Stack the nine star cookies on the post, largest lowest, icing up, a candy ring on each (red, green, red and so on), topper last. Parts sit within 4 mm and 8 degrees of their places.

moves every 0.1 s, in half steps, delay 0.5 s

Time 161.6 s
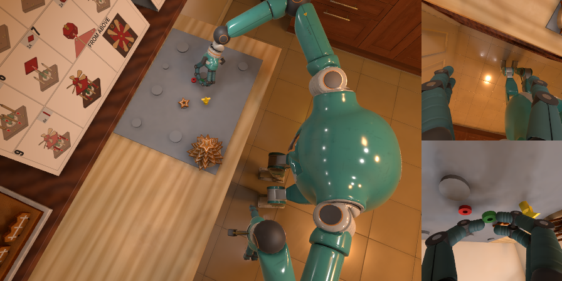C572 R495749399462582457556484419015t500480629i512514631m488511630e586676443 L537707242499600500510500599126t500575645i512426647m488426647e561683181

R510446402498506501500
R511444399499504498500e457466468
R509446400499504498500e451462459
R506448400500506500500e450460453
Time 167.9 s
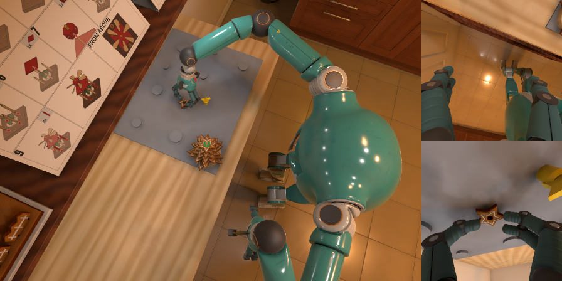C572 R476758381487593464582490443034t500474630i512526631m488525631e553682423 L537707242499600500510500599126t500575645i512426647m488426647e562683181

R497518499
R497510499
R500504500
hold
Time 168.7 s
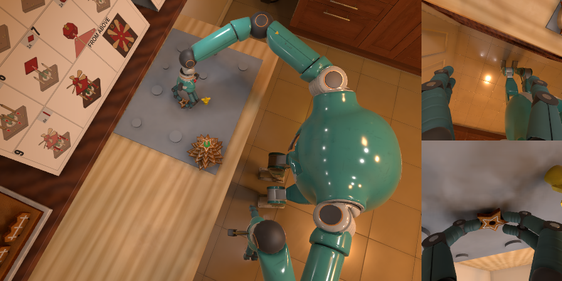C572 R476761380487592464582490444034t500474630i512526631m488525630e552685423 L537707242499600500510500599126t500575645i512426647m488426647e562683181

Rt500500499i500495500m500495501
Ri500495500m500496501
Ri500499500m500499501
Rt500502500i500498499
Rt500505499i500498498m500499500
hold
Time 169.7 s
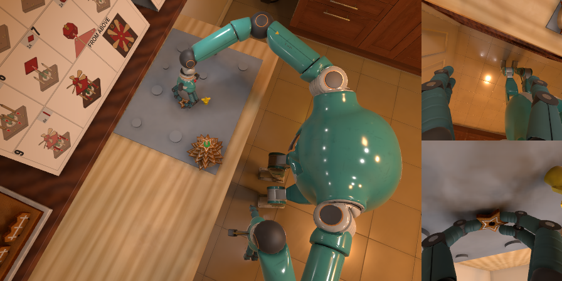C572 R476761381487592464582490443026t500476629i512520631m488519629e552685423 L537707242499600500510500599126t500575645i512426647m488426647e562683181

R502484496
R506466487500502500500m500501501
R513454475500504500500t500502499i500496499
R522442460501506502500m500501501e514454503
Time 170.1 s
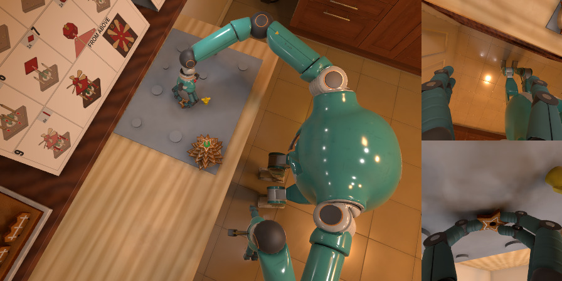C572 R476761381487592464582490443024t500477629i512520631m488516629e552685423 L537707242499600500510500599126t500575645i512426647m488426647e562683181

R530436449500510500500
R534430437500510500500
R538432432499510498500
R537428430499510498500
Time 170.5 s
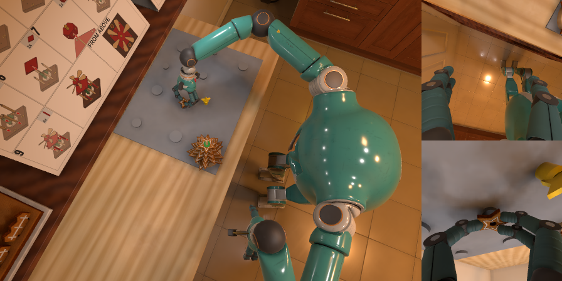C572 R478754377486593465581490442024t500477629i512520631m488516629e553681424 L537707242499600500510500599126t500575645i512426647m488426647e562683181

R537426427500510500500e507452484
R536428426500510500500e505448478
R535428427499510498500t500503499e500454474
R533428428499510498500i500496499e498456471
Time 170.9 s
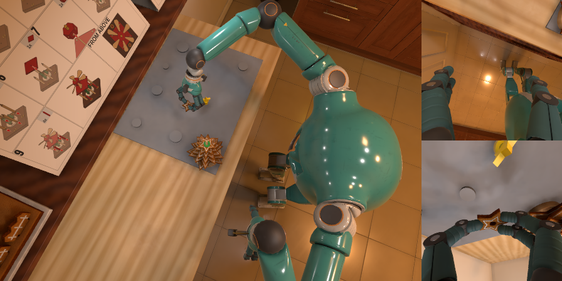C572 R484741365484593466577490436024t500477629i512521631m488517630e556671424 L537707242499600500510500599126t500575645i512426647m488426647e562683180

R534430425500510500500e497454464
R532436422500510500500e494456459
R529446421499510498500e490460454
R522468425499510498500
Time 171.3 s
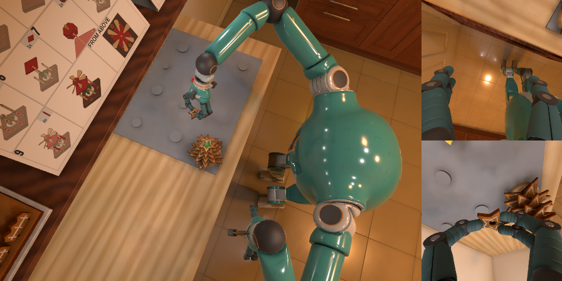C572 R492725350481593467571490431024t500477629i512520631m488517630e558661420 L537707242499600500510500599126t500575645i512426647m488426647e561683181

R518490435500508500500
R512504450498506501500
R510510466
R505510481
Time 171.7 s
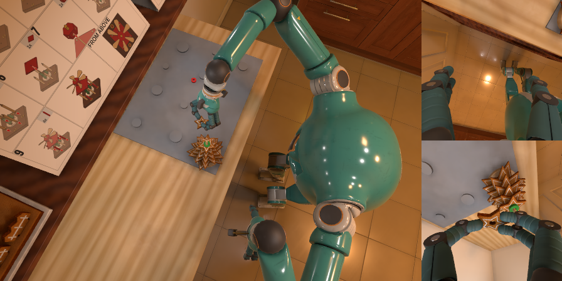C572 R499711333479593469566490425024t500477629i512520631m488517630e556651411 L537707242499600500510500599126t500575645i512426647m488426647e561683181

hold
hold
hold
R501508502507506507500
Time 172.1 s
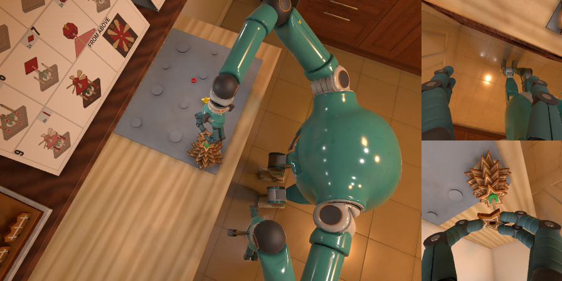C572 R502711322477593470562490422024t500477629i512520631m488517630e553648404 L537707242499600500510500599126t500575645i512426647m488426647e561683181

R503516501511510514500e508476483
R504518500510508513500e508476483
R503520501505506509500
R500522500
R500522500
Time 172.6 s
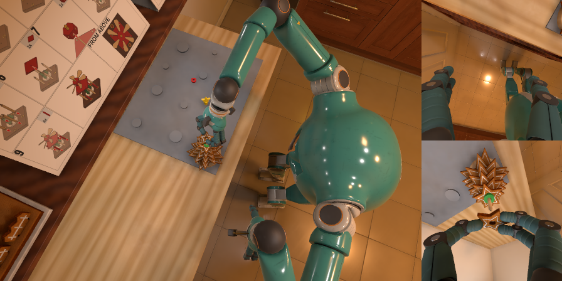C572 R502711321477592470562490422024t500477629i512520631m488517630e553648403 L537707242499600500510500599126t500575645i512426647m488426647e561683181

R500528500
R500534500
R500534500
R500528500
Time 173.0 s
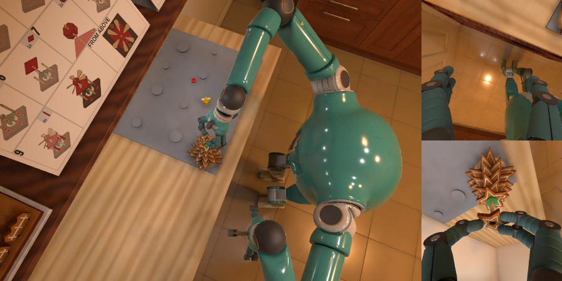C572 R502716322467592477558500418024t500477629i512520631m488517630e554645400 L537707242499600500510500599126t500575645i512426647m488426647e562683181

R500518500
hold
hold
hold
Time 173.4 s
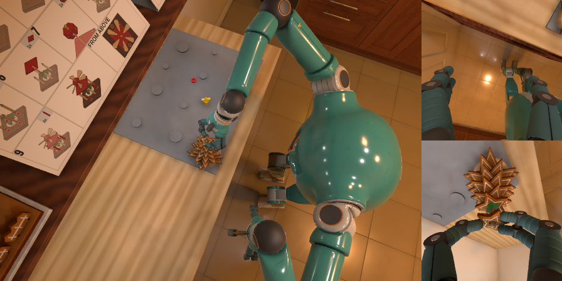C572 R502722322467592477558500418024t500477629i512520631m488517630e552647400 L537707242499600500510500599126t500575645i512426647m488426647e562683181

R500502500t500501500i500498499
Rt500499500i500499500
R500500500t500498500i500502500m500502500
R500494500t500497500i500503500m500503500
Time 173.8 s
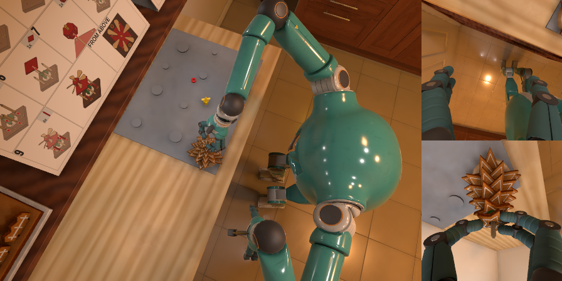C572 R502725322467592477558500418024t500477629i512520631m488517630e551648400 L537707242499600500510500599126t500575645i512426647m488426647e562683181

R500484500t500496500i500505500m500505500
R503476501t500492500i500509499m500511500e509488499
R514480508t500494500e517484508
R527488521500502500500i500505499
R533498543498506501500t500499500
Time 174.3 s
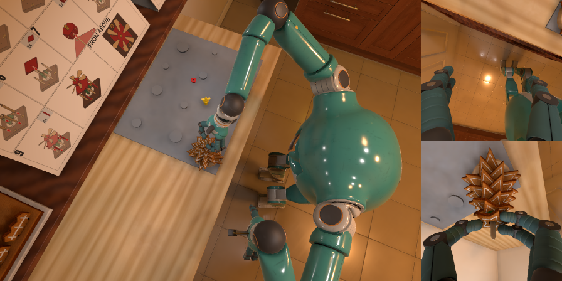C572 R502725322468592477558500418026t500476630i512521631m488518630e551648400 L537707242499600500510500599126t500575645i512426647m488426647e562683181

R530506564496508500500
R515514585494510501500
R497518598492512503500e551528579
R481524603492512503500e551534574
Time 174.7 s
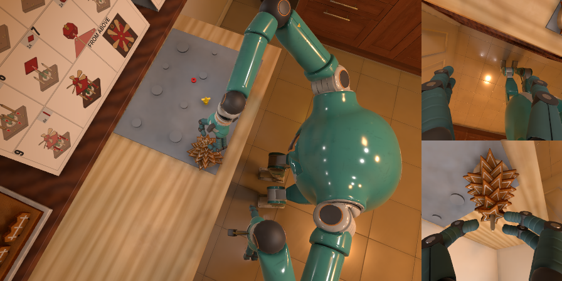C572 R504721323467592477557500418042t500469630i512529631m488527630e554646402 L537707242499600500510500599126t500575645i512426647m488426647e562683181

R473524601493512504500e547536565
R468528600495512503500
R462530599495512503500
R461534597494514501500
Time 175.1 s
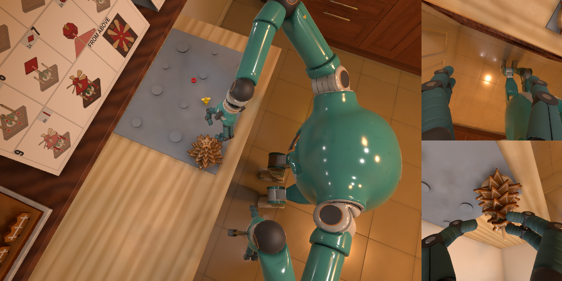C572 R509723338465590476552498415043t500469629i512530630m488529630e564650418 L537707242499600500510500599126t500575645i512426647m488426647e562683180

R461536597492514503500
R462538594493512504500
R462542594495512503500e523524521
R462546591495512503500e514522515
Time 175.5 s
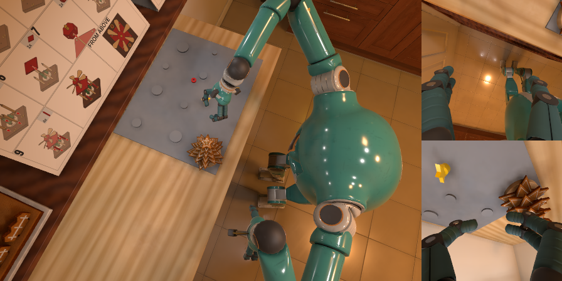C572 R503728359460588475544494410043t500469630i512530630m488529630e573658431 L537707242499600500510500599126t500575645i512426647m488426647e562683180

R466548589493512504500e510522513
R469554587493512504500
R472556581495512503500
R479556569495514503500
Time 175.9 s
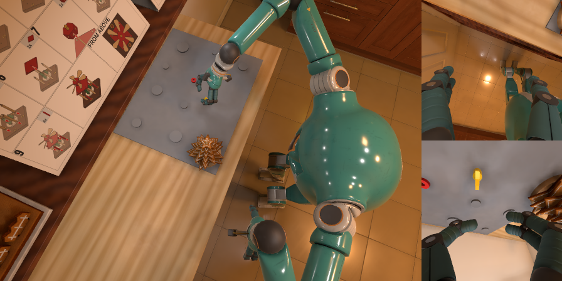C572 R494736380456586474536490407043t500469630i512530630m488529630e579665437 L537707242499600500510500599126t500575645i512426647m488426647e562683180

R484552554493512504500
R489542540495508503500
R492532526498504501500
R497518511
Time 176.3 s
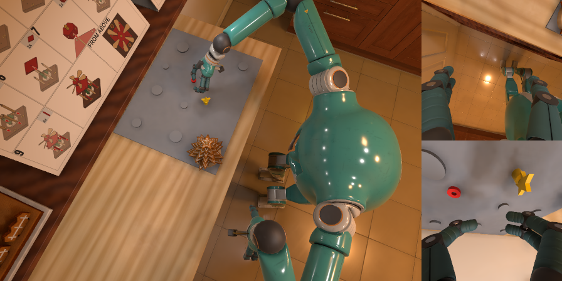C572 R487747399452584474528486405043t500469630i512530630m488529630e580671439 L537707242499600500510500599126t500575645i512426647m488426647e562683181

R499506503500502500500
hold
hold
hold
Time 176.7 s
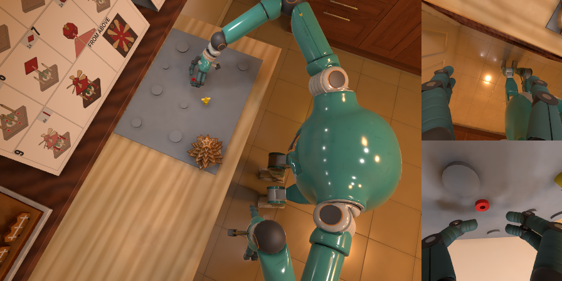C572 R484757410449582474521483404043t500469630i512530630m488529630e579675440 L537707242499600500510500599126t500575645i512426647m488426647e562683181

hold
hold
R501498497
hold
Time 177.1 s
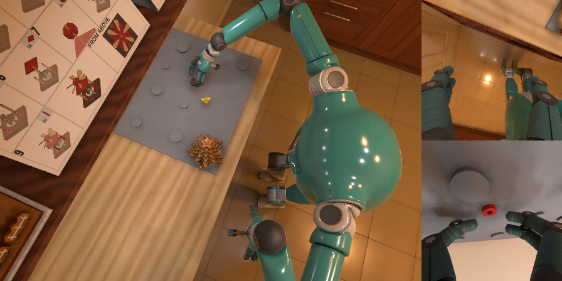C572 R484759411448582475520483404043t500469630i512530630m488529630e579676440 L537707242499600500510500599126t500575645i512426647m488426647e562683181

R500500500
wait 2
R503510501t500510500i500492500m500492500
R505520504t500514500i500488500m500488500
R504520502i500488500m500488500
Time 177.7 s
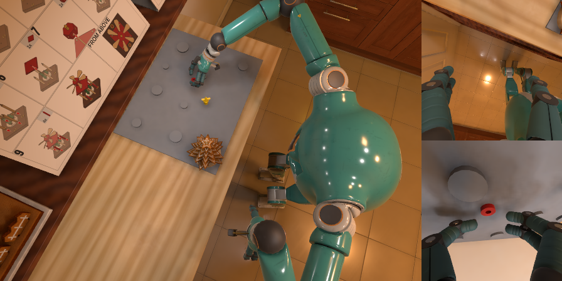C572 R484759411448582475520483403043t500469630i512530630m488529630e579676440 L537707242499600500510500599126t500575645i512426647m488426647e562683181

R500512500t500508500i500490500m500494500
Rt500504500i500495500m500495500
Rt500493499i500499500m500501500
Rt500495498i500499499m500499499
Rt500497498i500498499m500499499
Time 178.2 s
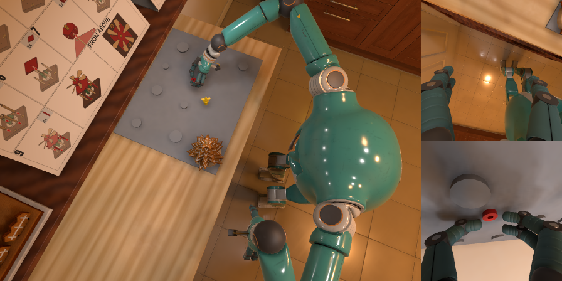C572 R484762411448582475520483404023t500480630i512520631m488520630e578677440 L537707242499600500510500599126t500575645i512426647m488426647e562683181

Rt500503499i500495499m500495499
Rt500504499i500494499
Rm500496499
Rt500502500m500498500
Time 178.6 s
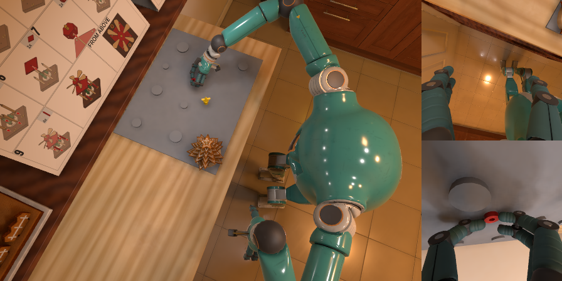C572 R484762411448582475520483404022t500478629i512518630m488517630e578677440 L537707242499600500510500599126t500575645i512426647m488426647e562683181

hold
R500500500
Ri500495499m500499500
Rt500502499
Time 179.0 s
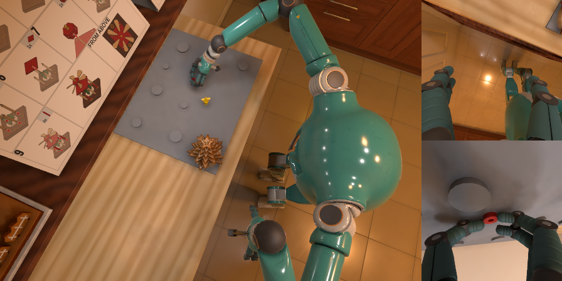C572 R484762411448582475520483404017t500480628i512516630m488513629e578677440 L537707242499600500510500599126t500575645i512426647m488426647e562683181

Rt500503499m500498500
Ri500495499
R498500501
R500492500
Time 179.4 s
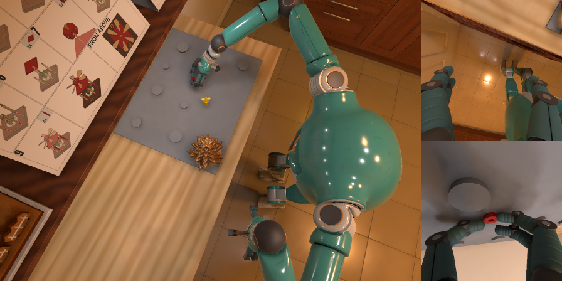C572 R484762411448582475520483403015t500480629i512515630m488511629e578677440 L537707242499600500510500599126t500575645i512426647m488426647e562683181

R500482496
R501466483t500502500i500497499m500501501
R503456467500498500500
R508450448t500502499
R511448430t500503499i500496499m500499500
R512448417e495470489
